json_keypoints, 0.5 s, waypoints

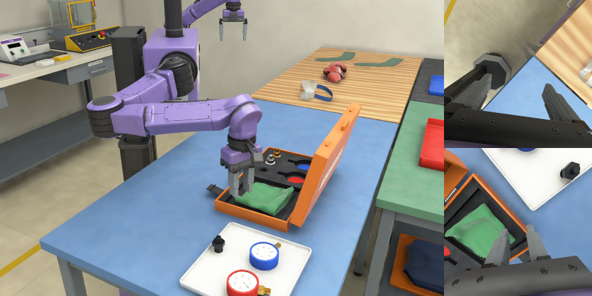R 248 -548 94, 0 1 -100, -87 -50 -1, 32. L 279 420 291, 0 0 -100, 100 0 0, 94. Base. Camera 175 -1412 643, 3 89 -45, 100 -3 0
{"right": {"points": [247.7, -548.9, 213.8, 270.7, -535.1, 94.0, 225.3, -561.1, 93.7]}, "left": {"points": [279.0, 420.7, 411.5, 336.0, 420.3, 291.5, 222.0, 420.0, 291.5]}, "base": [0.0, 0.0, 0.000]}

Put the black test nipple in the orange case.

{"right": {"points": [187.3, -679.7, 205.2, 210.1, -666.8, 85.2, 164.6, -692.8, 85.3]}, "left": {"points": [279.0, 420.4, 411.5, 336.0, 420.1, 291.5, 222.0, 419.9, 291.5]}}
